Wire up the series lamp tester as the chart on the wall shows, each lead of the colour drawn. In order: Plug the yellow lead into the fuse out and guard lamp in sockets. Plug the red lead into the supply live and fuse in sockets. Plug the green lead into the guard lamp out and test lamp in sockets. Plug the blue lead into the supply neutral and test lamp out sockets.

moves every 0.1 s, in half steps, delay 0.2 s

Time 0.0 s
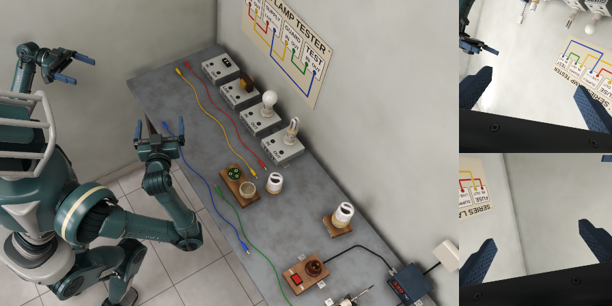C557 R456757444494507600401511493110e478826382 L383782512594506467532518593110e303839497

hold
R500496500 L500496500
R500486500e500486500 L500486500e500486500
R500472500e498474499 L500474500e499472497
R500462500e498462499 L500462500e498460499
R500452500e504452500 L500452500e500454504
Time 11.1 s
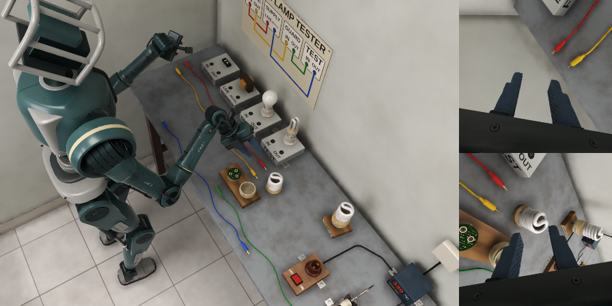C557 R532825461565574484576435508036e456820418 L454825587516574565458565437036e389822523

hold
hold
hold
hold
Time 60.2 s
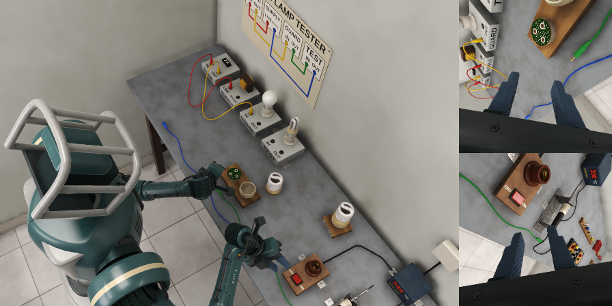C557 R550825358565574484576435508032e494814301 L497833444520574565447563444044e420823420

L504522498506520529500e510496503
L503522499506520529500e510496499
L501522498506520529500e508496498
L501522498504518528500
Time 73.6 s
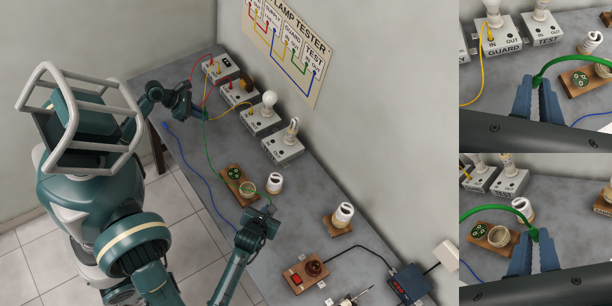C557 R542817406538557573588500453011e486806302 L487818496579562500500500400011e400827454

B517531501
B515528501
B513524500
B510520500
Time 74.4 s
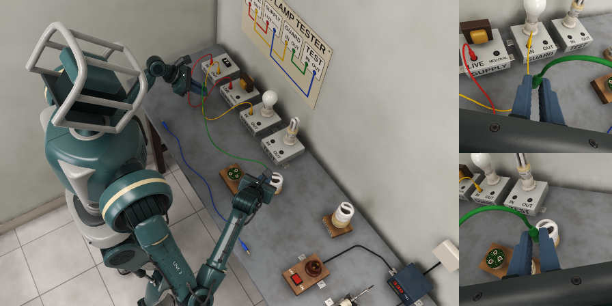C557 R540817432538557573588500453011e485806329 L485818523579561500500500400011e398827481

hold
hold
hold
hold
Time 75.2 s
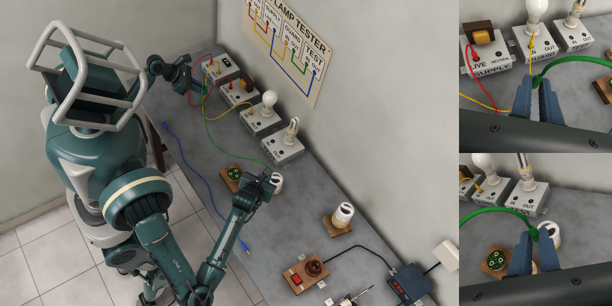C557 R540817434538557573588500453011e485806330 L485818524579561500500500400011e398827482

R502516574 L561514476
R506518587 L574518475
R509522594 L581524474
R510524595 L583526475502500501500
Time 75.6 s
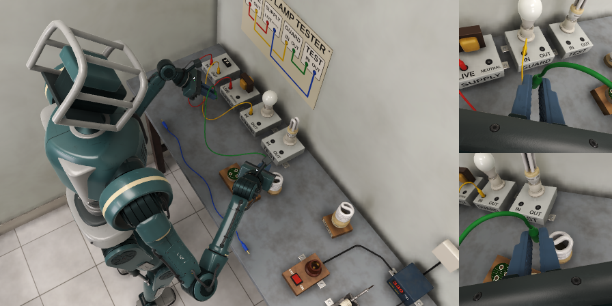C557 R541820448538557573589500453011e488811341 L496821520579562500500499400011e403826481

R511528593499500502500 L582528480e554486488
R514532593496500502500 L582532484501500503500
R518536590495500501500 L581538486500500507500
R521542585493500503500 L576544490502500508500
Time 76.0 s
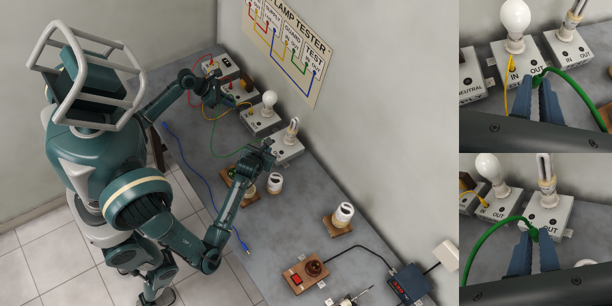C557 R543826468538557573589500454011e491816361 L515827516578562500500500400011e414824479

R525548578493500503500 L573548495502500508500
R527554568495500504500 L564552499500500507500
R528554554495502504500 L551552505500500504500
R523546535 L534542506
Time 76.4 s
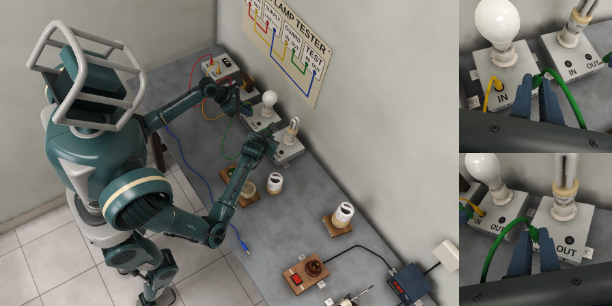C557 R548835487536562570589500454011e494814381 L531837514574567500500500400011e426819480

R517534518 L517530506
R509520505 L507516504
hold
hold
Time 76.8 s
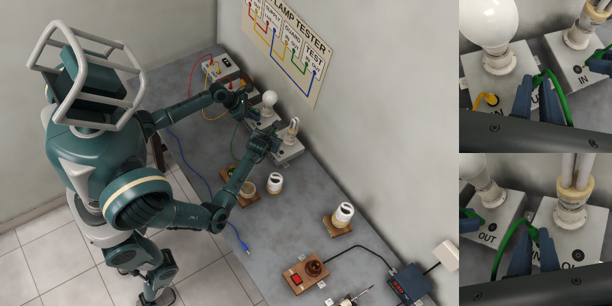C557 R552844494536563568588500453011e495811391 L538845515573568500500500400011e431816482

hold
hold
hold
R503508499 L502508501
R503516499 L503514502
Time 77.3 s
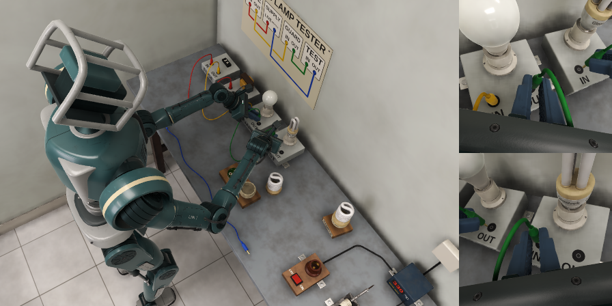C557 R552844494536563568588500453011e495811391 L538846515573568500500500400011e431816482

R502516501 L503516502
R500516500 L502514501501500503500
R500516500 L500516500
R500518500 L500516500
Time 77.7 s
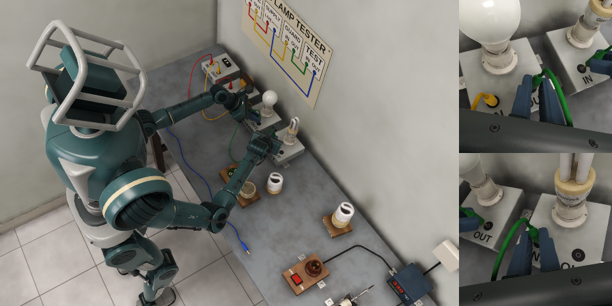C557 R553847494536563568588500453011e495811392 L538848516573568500500500400011e432816482

R501514498497500501500
L498510499
hold
hold
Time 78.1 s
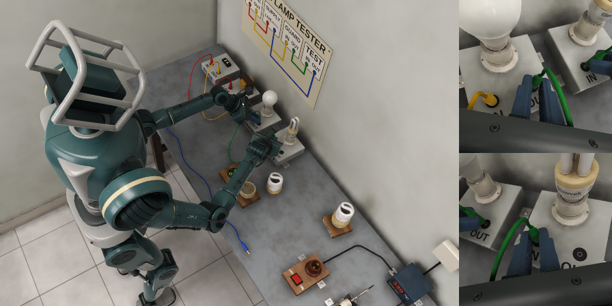C557 R553849494536563569588500453011e494811392 L538850516573568501500501400011e432815483

R500522496496500502500 L498520499497500505500
R500534493493500503500 L497532498
R498542492492500505500 L493540496498500508500
R497546489490502505500 L491544495498500511500
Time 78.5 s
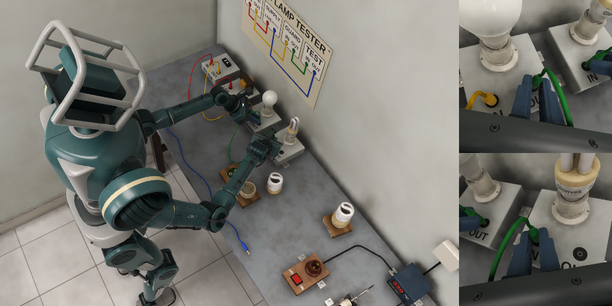C557 R553850494536563569589500454011e494811392 L538851516573568500501500400011e432815483

R498552487 L491550495
R497554486489500507500 L490552494496502514500
R497548486489500507500
R498544487 L490542494
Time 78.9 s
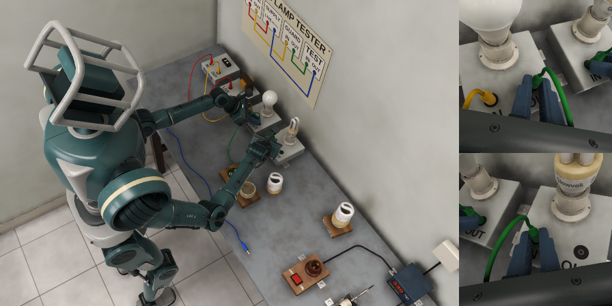C557 R553852494537563569588500453011e494811393 L539853516573568501501500400011e432815483

R498532492491500506500 L493530496498500508500
R500518496495500504500 L498516496500500504500
R501506498499500502500 L499504497501500503500
R502496501500500500500 L501496498500500500500
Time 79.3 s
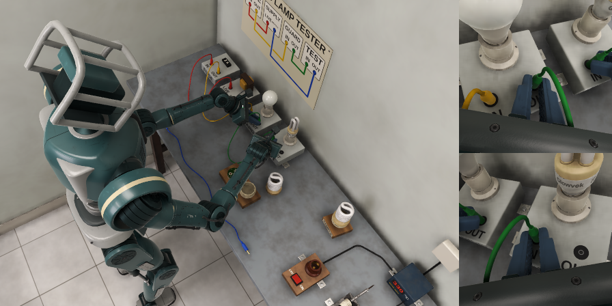C557 R553852494536563569589500453011e494811393 L539853516573568501501500400011e432815483

R502494501 L501494498
hold
hold
L498498499
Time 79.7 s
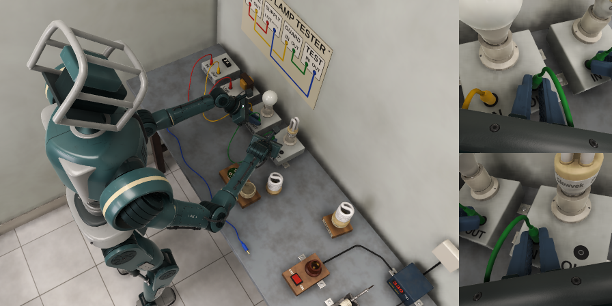C557 R553852494536563569589500454011e494812392 L539853516573569501502500400011e432816482

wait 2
L500498500500500500500
R502494501503500499521 L500498500500500500521
hold
L498500499
hold
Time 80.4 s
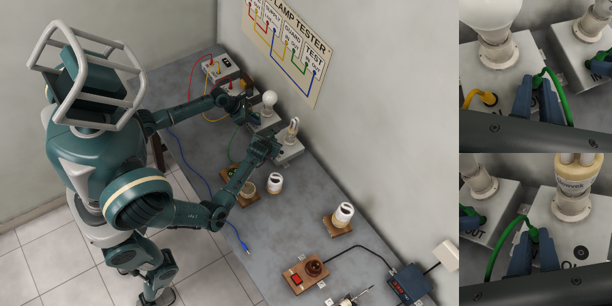C557 R553852494535564569589501454012e494811392 L539853516573569501502500400014e432815483

hold
hold
R498496496 L496496500
R492484486 L488482500501500498500
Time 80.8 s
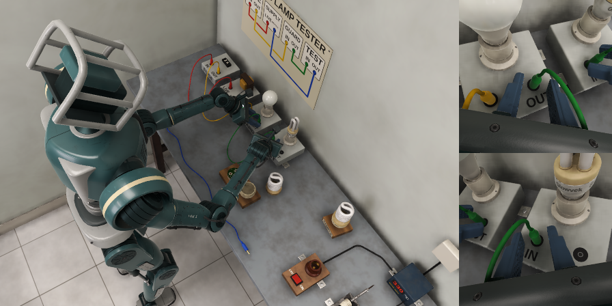C557 R553851494536563569589500454032e494811392 L539853516573568501502500400032e432816482

R486468473 L475464499
R480448455498500499500 L454448498
R477438446495498492500 L442442500506502501500
R478446444490496482500 L442454503520504502500
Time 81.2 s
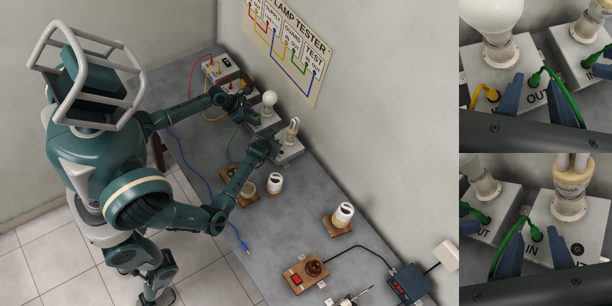C557 R551847491536563569589501454032e494813388 L536848516573568501501501400032e429817482

R482460445481496474500 L449468504531506503500
R487470448475496471500 L452476506536508506500
R488476451475494471500 L453482504535508507500
R487482452474494473500 L456486504534508509500
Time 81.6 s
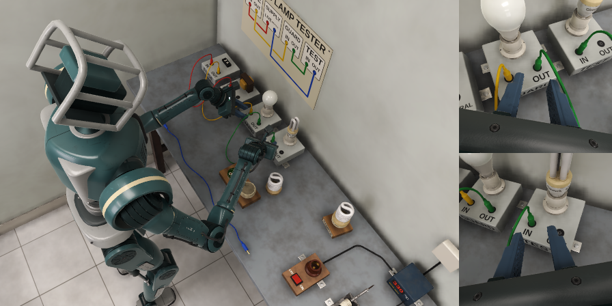C557 R547835479542564565589486456032e493815376 L524838516573568509498514401032e420822480

R488484451473494475500 L456490504533508511500
R489486449472494476500 L455492505532506512500
R489490449470494477500 L453494504533506515500
R489492449469494479500 L454494503532508517500e468508506
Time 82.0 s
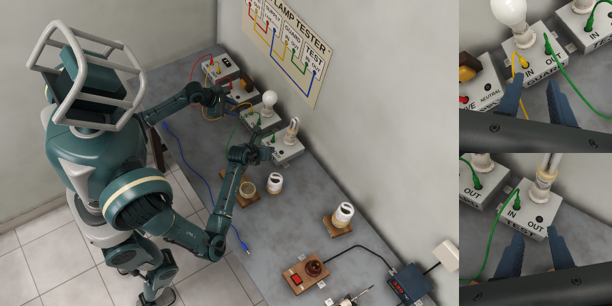C557 R544831470552565556585463463032e494815369 L515835517569569521491537407032e411825482

R489494449469494481500 L453496504531508519500
R490496447469494481500 L451500503531508519500
R488498446466494482500 L451502503528508519500
R486502445464494485500 L450502502527508521500
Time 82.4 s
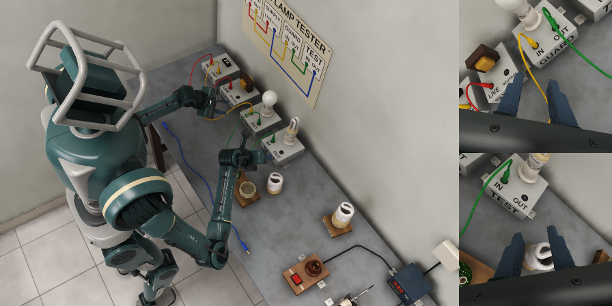C557 R542829458561566544579442478032e496813362 L504833517563570534481556420032e404826484

R488502443465494488510 L450502502526508523510
R488504443467492489500 L450506502525508524500
R489506442466492491500 L450506502524508526500
R487508441463494492500 L448508501523508528500
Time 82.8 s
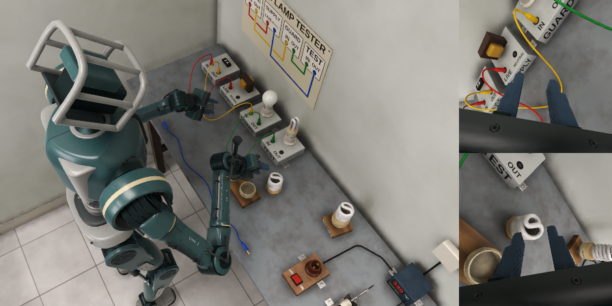C557 R539829446567568530571430498032e498810356 L493833518555571545466568435032e396826487

R486510442464494494500 L447510503522508530500
R487512441463492496500 L447510503520508529500
R486514438463492499500 L446512500519508530500
R485516440464492502500 L446514500516508531500
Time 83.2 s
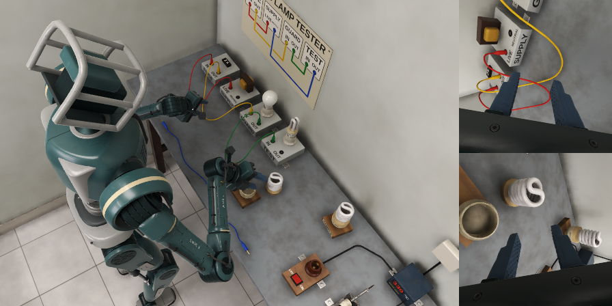C557 R536830433571569515566428521042e500807350 L482834518544571555448570451042e390825491

R483518439463492503500 L445516502515508533500
R484520437463492503500 L445518502513510533500
R484522437464490506500 L446520500511510532500
R483524439465490507500 L446522500510510534500
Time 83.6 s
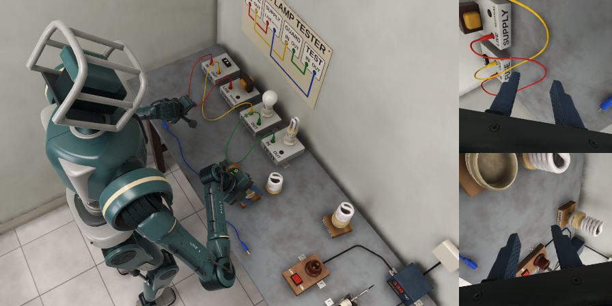C557 R533834418571571499563438547042e501803344 L469838518529572563427560466042e384824495

R483528439464492509500 L446522500509508536500
R485530440465492512500 L447526498507508535500
R487532441466490514500 L447530498504510535500
R485536444467490515500 L449532499503510534500
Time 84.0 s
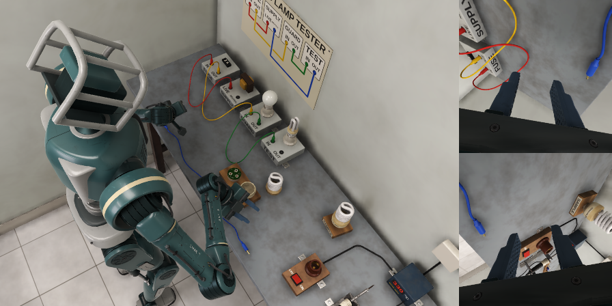C557 R529839404568572485561457566042e500800338 L457842518516573567412541476042e379822498

R485542447469490516500 L454536498501510533500
R487546455471490517500 L462542498498510534500
R490544466475492515500 L471540499499508529500
R494536482481494512500 L484534500499506521500
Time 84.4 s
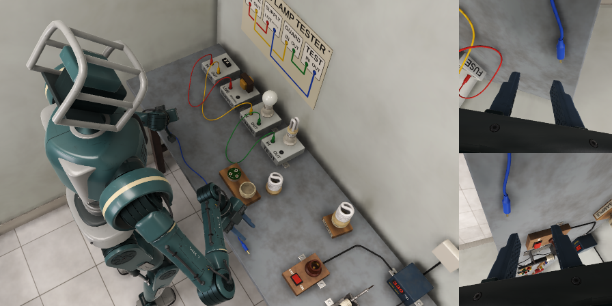C557 R526847392561574471559482579042e500797333 L446849518502574568403517484042e374820501

R497524493490496508500 L493524500499504513500
R499512497495498504500
hold
hold
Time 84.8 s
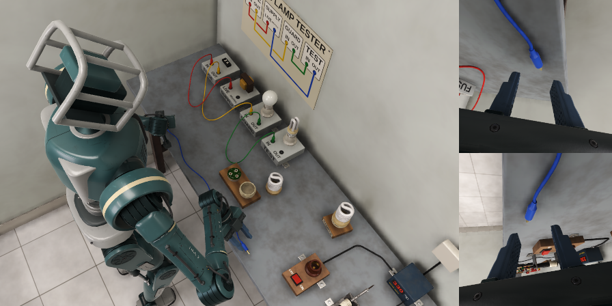C557 R524855387556574464555499583042e499798334 L441856518493574567401500489042e374819501

R502508501503500499487 L504510500498500499487
R503518502 L511520502498498499500
R504526500 L511524502
R503528502500498500500 L506524501
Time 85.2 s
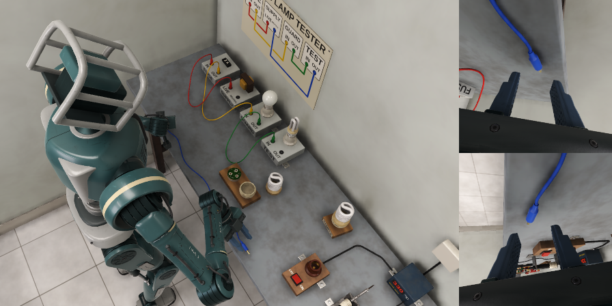C557 R524856387556574464555500584042e499798334 L441857518492574566401500489040e374819501

R502524501 L503522499
R499520502 L501518498
R500512500 L500512500
R500506500 L500506500
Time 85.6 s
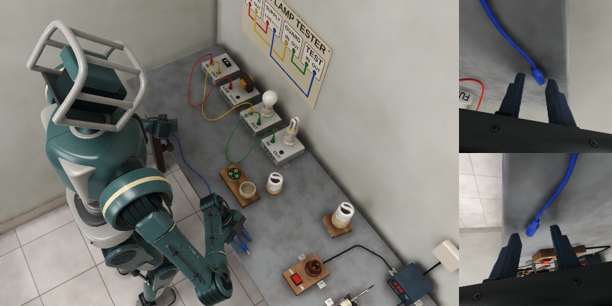C557 R525862387556574464554499584035e498800335 L443862518492574566401500488029e376820500

hold
R500502500
R500502500500500500471 L500504500500500500471
hold
hold
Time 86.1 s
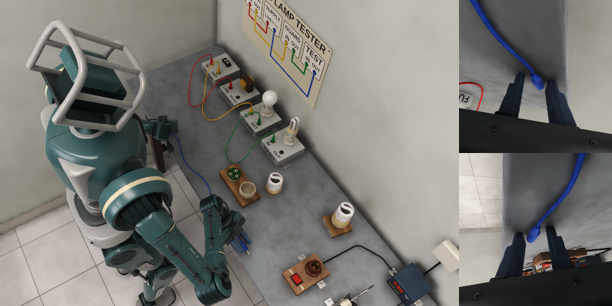C557 R525863387556574464554499584029e498800335 L443863518492574566401500488029e376820500

hold
hold
hold
hold
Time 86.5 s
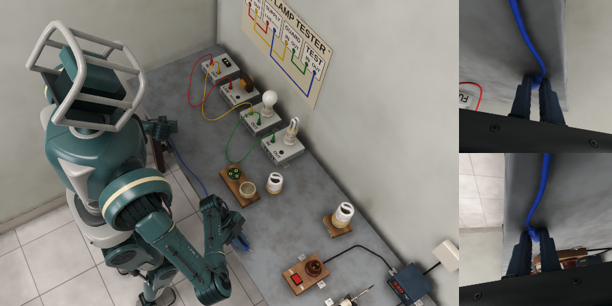C557 R525863387556574464554500584011e498800335 L443864518491574567401500488012e376821499

hold
R503486507 L505490503
R506468513 L509472505499500497500
R507452516506506494500 L513452510501496491500
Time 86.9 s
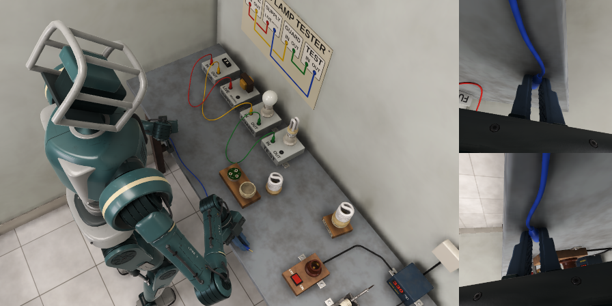C557 R525863387556574464554500584011e498800335 L443863518492574567401500488011e376821499

R506446520513512487500 L515444509505492484500
R506450520518518483500e509498508 L516448508507488476500
R507458519521520480500 L516458508508484472500
R509466517524520480500 L515464507507484469500
